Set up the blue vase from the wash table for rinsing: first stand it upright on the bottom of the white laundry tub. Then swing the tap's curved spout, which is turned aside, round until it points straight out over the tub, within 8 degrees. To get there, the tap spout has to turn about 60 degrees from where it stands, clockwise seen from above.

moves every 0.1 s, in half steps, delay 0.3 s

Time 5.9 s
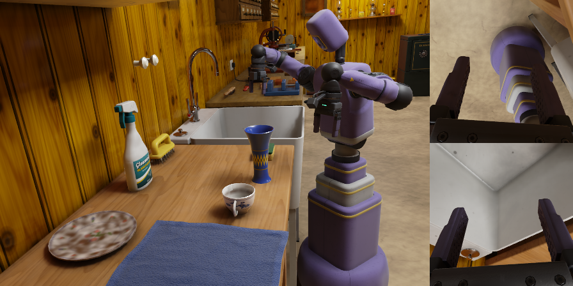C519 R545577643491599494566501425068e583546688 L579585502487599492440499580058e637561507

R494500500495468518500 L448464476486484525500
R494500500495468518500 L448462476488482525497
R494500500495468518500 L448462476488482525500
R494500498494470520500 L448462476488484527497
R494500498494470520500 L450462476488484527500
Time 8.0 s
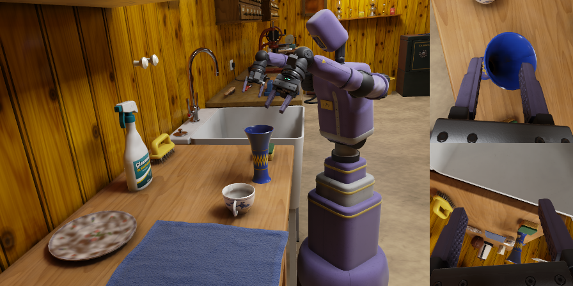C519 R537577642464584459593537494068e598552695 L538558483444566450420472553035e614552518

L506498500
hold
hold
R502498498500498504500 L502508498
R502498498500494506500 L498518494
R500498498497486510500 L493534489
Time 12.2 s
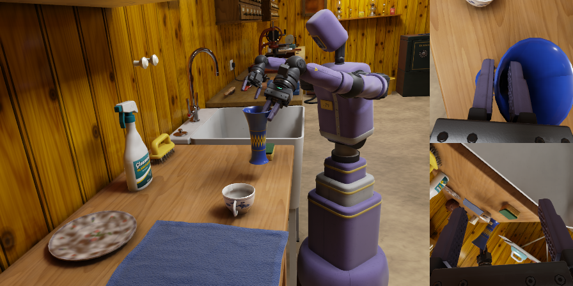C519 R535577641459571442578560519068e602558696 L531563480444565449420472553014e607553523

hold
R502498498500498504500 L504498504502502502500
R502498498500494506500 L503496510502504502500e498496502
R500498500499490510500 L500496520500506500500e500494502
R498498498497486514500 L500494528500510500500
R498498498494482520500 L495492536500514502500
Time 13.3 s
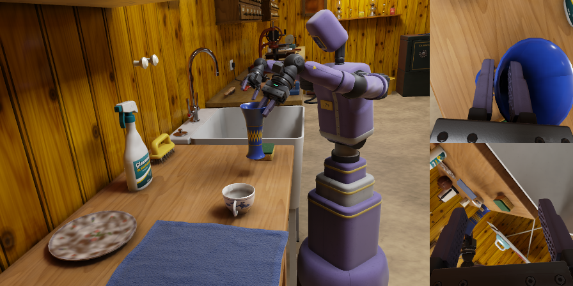C519 R534577640458562433563572528068e603562696 L529562488438565456426472561013e609553521

R497492468504480530500 L490492545500518500500
R497492462506482531500 L490492545500516500500
R495492457506482531500 L490492545500516502500
R495490457508482531500 L492492546500518502500
R497490458508484531500 L492492548502518500500
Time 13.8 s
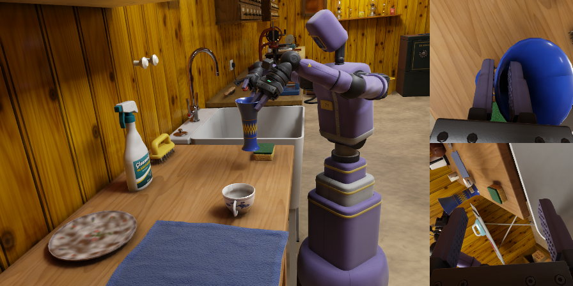C519 R531575633458551425532586540068e600565696 L525560502432566468438472574013e608553522

R497490458507484533500 L492492548502518500500
R497490458507484533500 L490492547500518502500
R495492457507486533500 L490492545500516502500
R495492457507486533500 L492492546500516502500
R497490458507486533500 L492490546502518500500
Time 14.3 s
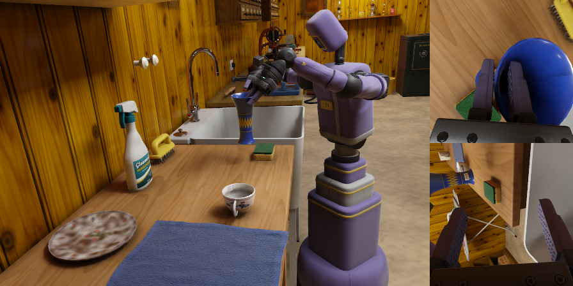C519 R529573621457544421498587549068e593565695 L521559515427566480452472583013e606553524

R497490458507486533500 L492492546502518500500e487488517
R497490458509486533500 L492492546500518502500
R497490458509488533500 L492492546500518502500
R497490458507488533500 L492492548502518500500
R495490457507488535500 L492492546500516500500
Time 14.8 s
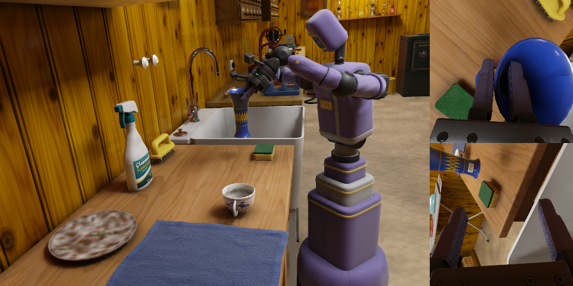C519 R527572611455537418469579553068e584564692 L518557526425566491464471589013e604552527

R495490459509490535500 L494492546500516500500
R497490460509490533500 L494490546502518500500
R497490458507490533500 L494490546502518502500
R497492456507492535500 L495492544500516502500
R497492458509492535500 L495494544500516500500
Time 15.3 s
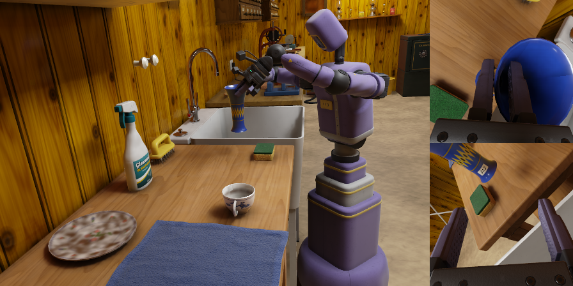C519 R525569598454529416438557554068e575563688 L514556540425566504481472594013e600551532

R497490458509492535500 L497494538502514500500
R497490458509492535500 L500494528502510500500
R497490458509494535500 L501494518500508500500
R497490462507494533500 L503496512
R499492468506494527500
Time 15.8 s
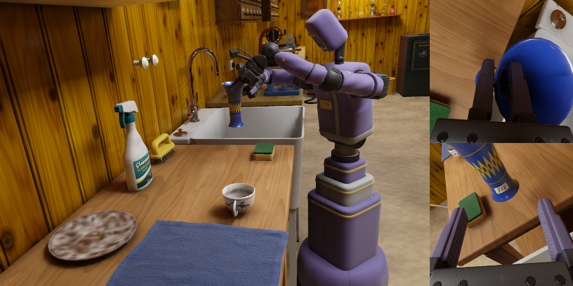C519 R523567587453522414420532552068e566563680 L511554551426565515494472596013e596549538

R500494474506496523500
R501496482505498516500
R501496488503500510500
hold
L508498501502502500500
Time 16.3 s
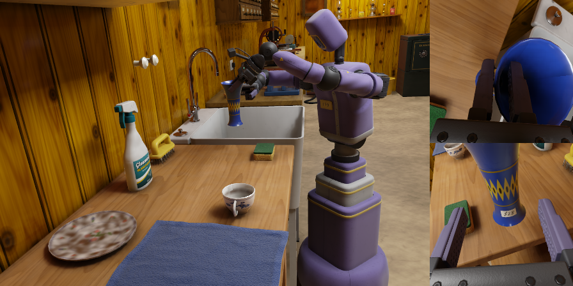C519 R522566577453515413412503548068e559564673 L510554554427566517498472596013e595549541

hold
hold
R501500492 L506498500
R495502482
R487504467
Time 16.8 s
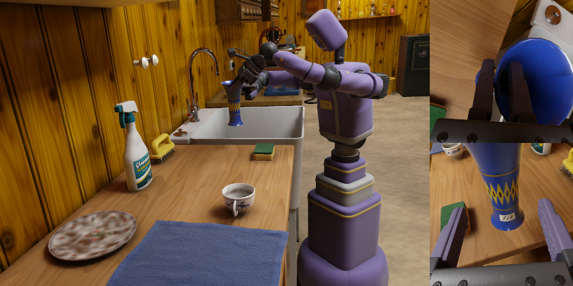C519 R521565576452514413412500548068e558564672 L510554554427566518498472596013e595549541

R479506456
R476508448
R474508446
R480504454
R487502465
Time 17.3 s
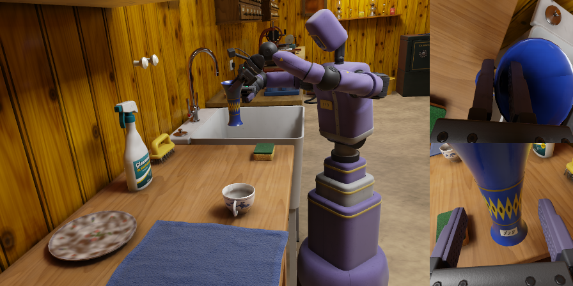C519 R518566569452514413412500548068e554565665 L510554554427566518498472596013e595549541

R492500477
R497498488
hold
hold
R504500500500500500460
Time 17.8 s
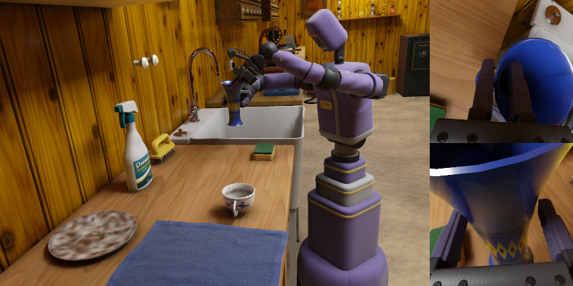C519 R512568558452514413412500548068e549566654 L510554554427566518498472596013e595549541

R504500500500500500460
R504498500500500500460
R504498500500500500460
R504498498500500500490
R504498498500500500490
R504498498500500500490
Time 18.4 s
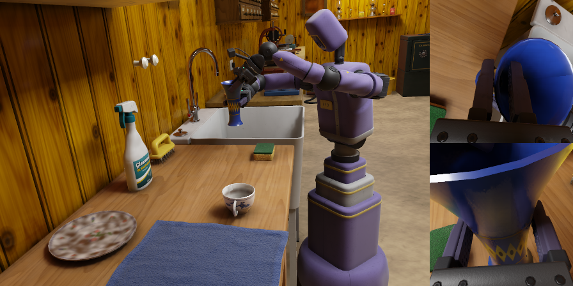C519 R511568558452514413412500548051e549566653 L510554554427566518498472596013e595548541

hold
hold
hold
hold
L508500501500500502521
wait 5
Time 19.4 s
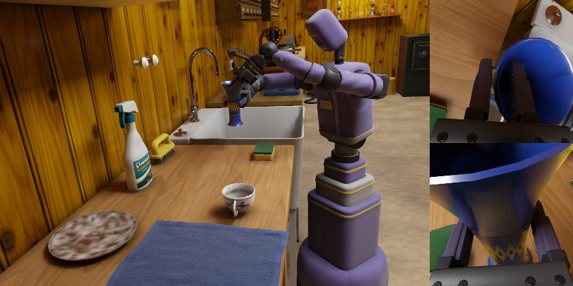C519 R511568558452514413412500548050e549566653 L510554554427566518498472596018e595549541

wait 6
L510492499
L512486499
L514476499
R504498502 L518466497
R501500510500502500500 L528456496
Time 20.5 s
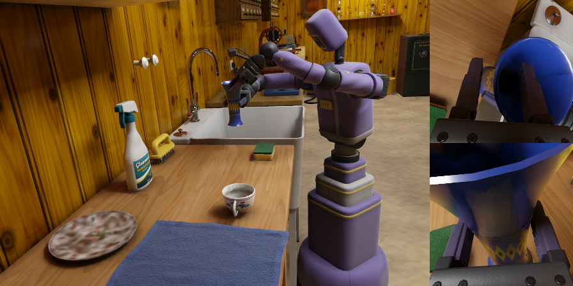C519 R511568558452514413412500548050e549566653 L510553554427565518498472596034e596549540

R498502520500506500500 L539450493502498500534
R495504538500514502500 L553454488
R487506557500520502500 L565460485500500500500
R480510575500526500500 L576464484
R475514590500532500500 L579472484e538496453
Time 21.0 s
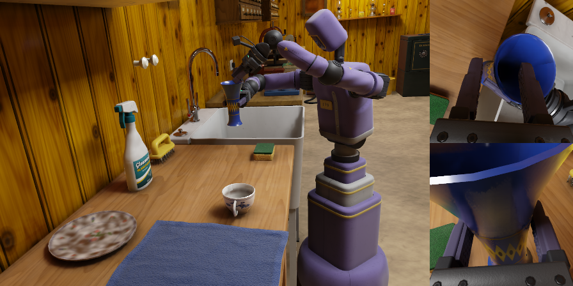C519 R511568560451514414413501550050e549566655 L515543553426565518498471596034e598543540

R474516600500536500500 L574478484
R474518604500536500500 L561484485
R472518604500536500500 L543488489
R472520602500536500500 L527494494
R481526591500532500500
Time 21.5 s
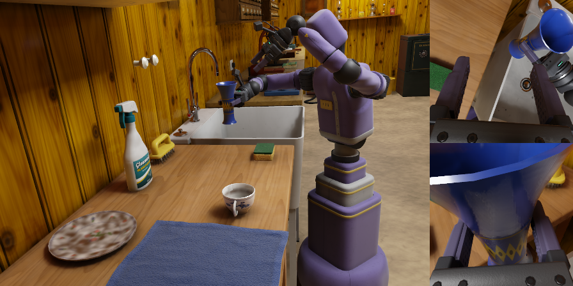C519 R505572582430514430429500571050e556569668 L534534548426565518498472596066e608542527

R490538577502526500500 L506498498
R499556558502518500500
R509572541500512500500
R518584524500506500500 L504500500
R525594512
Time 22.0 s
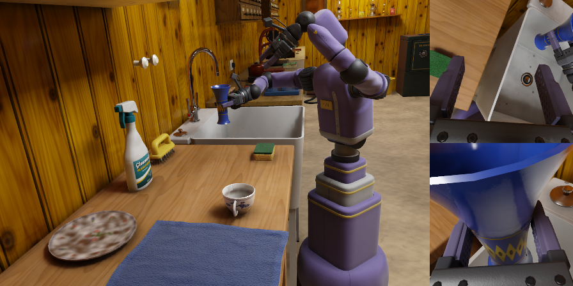C519 R498580607413514454453500588050e565568680 L540533547426565518498472596068e611542524

R528598506
R530598502500498500500e487534481
R530598502
R528596502502498500500
R528598504502498500500
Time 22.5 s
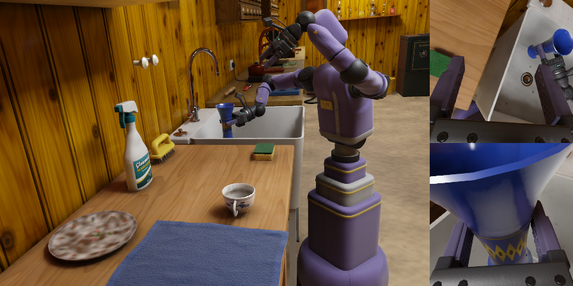C519 R502604614410514458458500591050e566573680 L540533547427565518498472596068e611542524

R530598504
R530596504500498498500
R530596504
R528596504500498500500
R528592504502498500500e510558453
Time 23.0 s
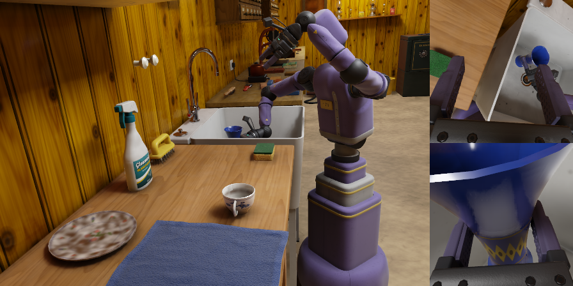C519 R510632615411513457456500590050e565586674 L540533547427565518498472596068e611542524

R524582504502498498500
R518568501
R514552503
R510538503
R506524500
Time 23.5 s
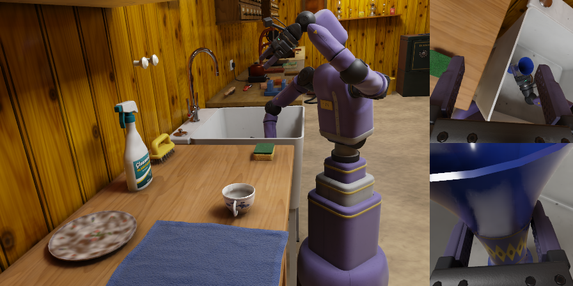C519 R516658616412514454454500589050e568602662 L540533547427565518498472596068e611542524

R502514500
R502506500
R502504500
hold
hold
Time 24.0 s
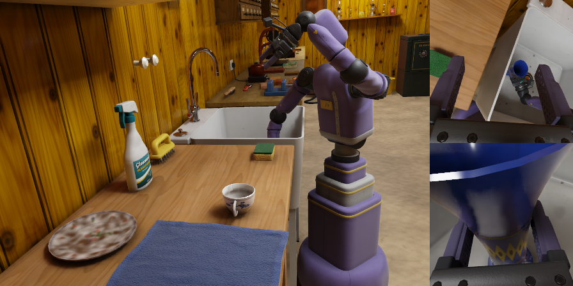C519 R518669616412514455454500589050e572610655 L540533547427565518498472596068e611542524

hold
hold
hold
L498498500
hold
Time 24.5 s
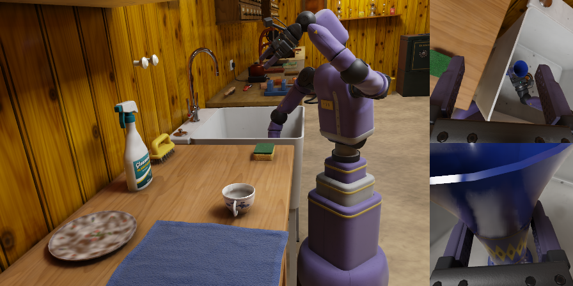C519 R518669616412513455454500589050e572610654 L540533547426565518498471596068e610542524

hold
hold
R500502500502500500518
hold
hold
R504498500
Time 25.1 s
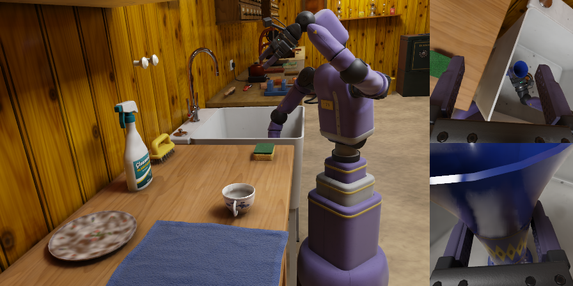C519 R518669616412513455454500589050e572610654 L539533547426565518498472596068e610542525

R504496500500500500500
hold
R502498500
hold
hold
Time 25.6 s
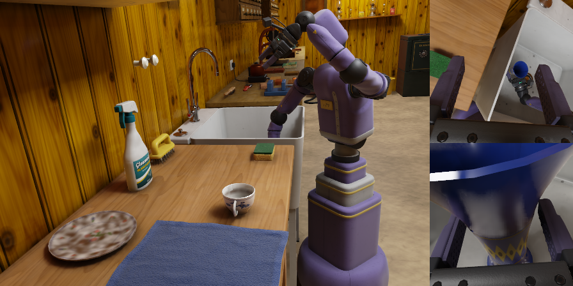C519 R518669616412514455454500589068e572610654 L539533547426565518498472596068e610542525

R508496503
R516492505
R523486512
R531478516
R539464517
R541448519
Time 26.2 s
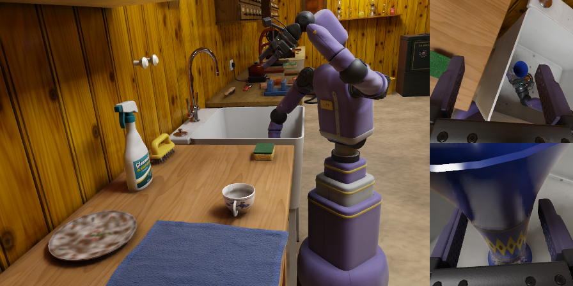C519 R520669617412514455454500589068e572610656 L539533547427565518498472596068e610542525

R533430519
R523416518500500500500
R509408519
R492404519500500498500
R474406522502500498500
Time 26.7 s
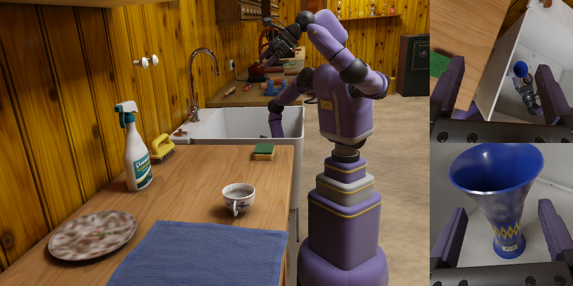C519 R529655622412515455454500589068e572601669 L539533547426565518498472596068e610542525

R462406525502500498500
R454408526502500496500
R450410528502502494500
R447412530502502494500
R449412530502502496500
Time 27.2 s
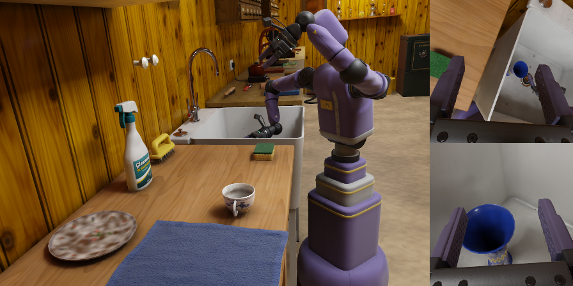C519 R523630629412519456455500589068e571579682 L539533547427565518498472596068e610542525

R457414537502502496500e537450519
R464418543502504494500e541454517
R476424554502508494500
R487428563502510496500
R498432574502512496500
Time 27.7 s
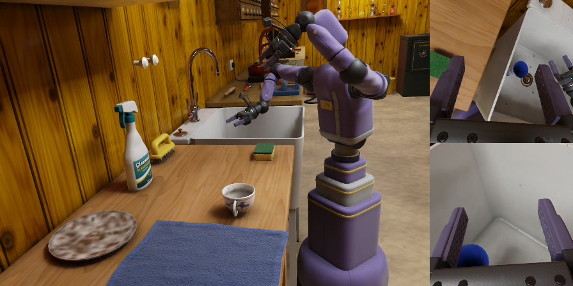C519 R510607638413525458457500590068e579560689 L539533547427565518498472596068e610542525

R505438585502514496487
R511440589502514496500
R515440591502514496500
R515440591502516496500
R513442589502516496500
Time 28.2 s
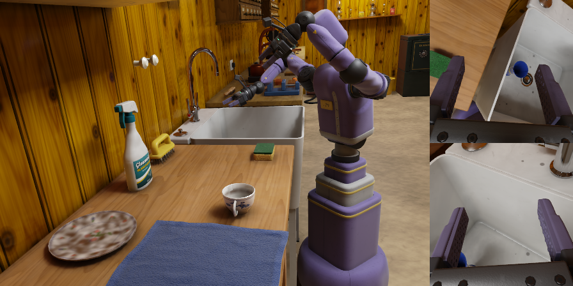C519 R507588658410531468466500594059e594546692 L539533547427565518498472596068e610542525

R513442589500516496500
R515440591500516496500
R515442589502514496500
R511444583502514496500
R500448572500514496500
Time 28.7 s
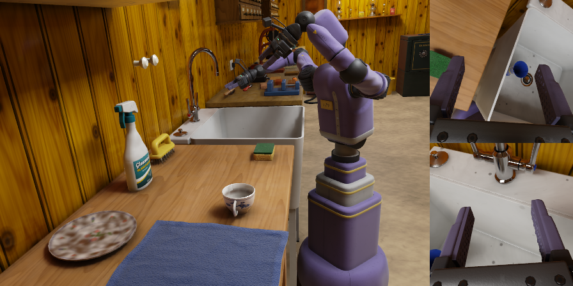C519 R511572683408535481480501598055e609544693 L539533547427565518498472596068e610542525

R485454557500510496500
R471464538502508498500
R460474523
R453484508
R452490498500502502500
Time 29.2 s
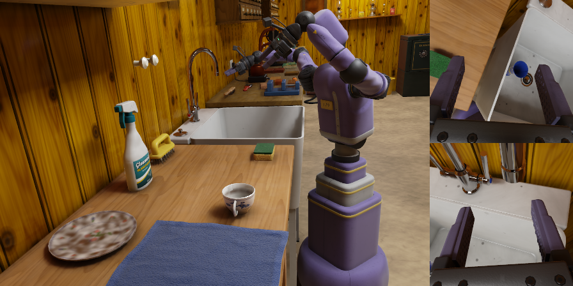C519 R510559703408539492491500600055e609543693 L539533547426565518498472596068e610542525

R460494495
R470498496
R482498497
R492498497
hold
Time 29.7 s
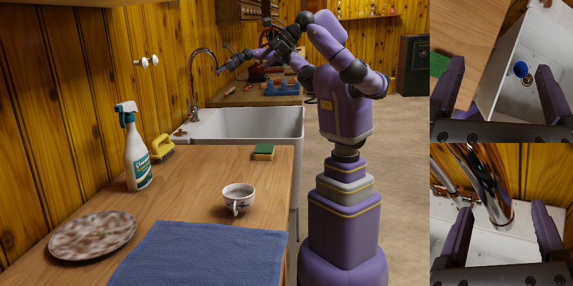C519 R498555705408539494493500600055e596543692 L539533547427565518498472596068e610542525

R502498498500500500500
R502498498500500500464
hold
hold
hold
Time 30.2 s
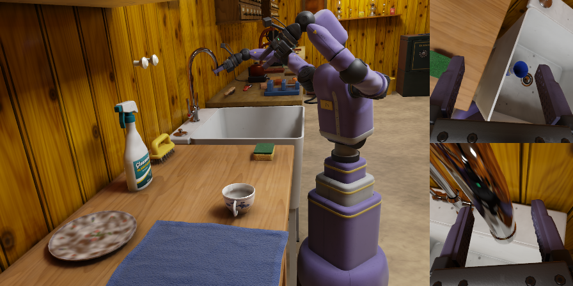C519 R495555704408539494493500600055e593543691 L539533547426565518498472596068e610542524

hold
R504498498500500500494
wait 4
R506498498
hold
hold
hold
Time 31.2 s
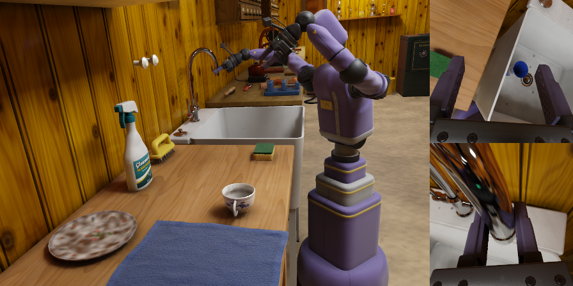C519 R495555704408539494493500600023e593543691 L539533547427565518498472596068e610542524

R509498493500496500500
R513498487500494500500
R522498476500490500500
R527498464500486500500
R532498450500480500500
R535498441500476500500
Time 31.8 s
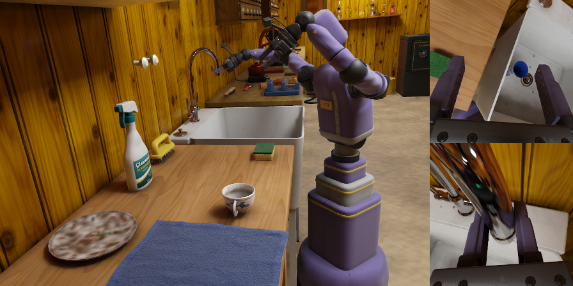C519 R496555704408539493492500600023e594543691 L539533547427565518498472596068e610542524

R533498432500476500500
R532498430500474500500
R528498428500474500500
R524498428500474500500
R518498427500474500500
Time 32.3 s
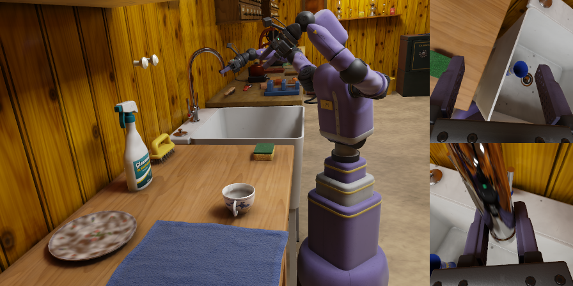C519 R504555691410538478476500597023e603543692 L539533547427565518498472596068e610542524

R512498427500474500500
R508498428500474500500
R503498432500476500500
R503498440500480500500
R504498452500484500500
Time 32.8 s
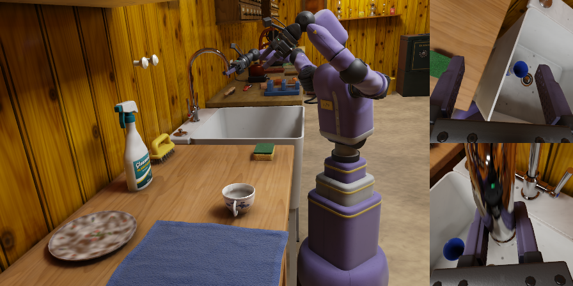C519 R509555671418539458455500589023e604544693 L539533547427565518498472596068e610542525

R503498466500488500506
R504498480500492500500
R505498490500494500504
R504498496500498500506
R504498498500500502504
